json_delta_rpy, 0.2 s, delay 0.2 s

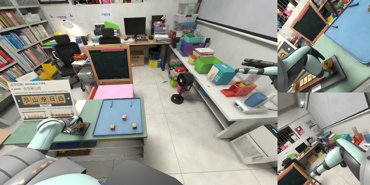R 510 -204 470, 51 85 -16, 86 -52 -2, 81, tips 13 -10 103, 18 89 104, 3 90 105. L 236 507 64, 1 0 -100, -93 -38 -1, 25, tips 13 -14 104, 11 -67 105, 5 -36 62. Base. Camera 111 31 640, 66 26 -70, 35 -94 -3

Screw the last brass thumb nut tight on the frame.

{"left": {"position": {"x": 1.1, "y": 1.1, "z": -0.2}, "rotation": {"roll": 0.0, "pitch": -0.2, "yaw": 11.2}, "grip": 0.27}, "base": {"forward": 0.1, "left": -0.3, "turn_left": 0.0}}
